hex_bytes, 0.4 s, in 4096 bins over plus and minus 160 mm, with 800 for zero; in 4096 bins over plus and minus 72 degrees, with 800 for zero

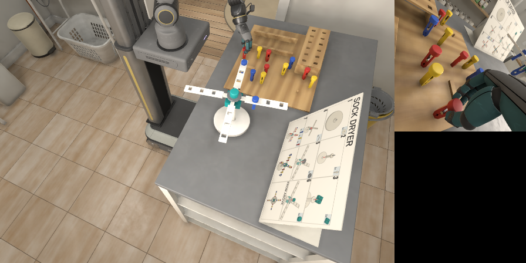R 166 798 890, 0 100 0, 32 0 -95, 20, tips 13 23 104, 18 55 106, 3 56 105. Base. Camera 1717, -6 87 49, 100 7 0

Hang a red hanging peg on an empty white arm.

7FC80E7B4800800800F6680E8677E78017C67E88007EB7F1800800800
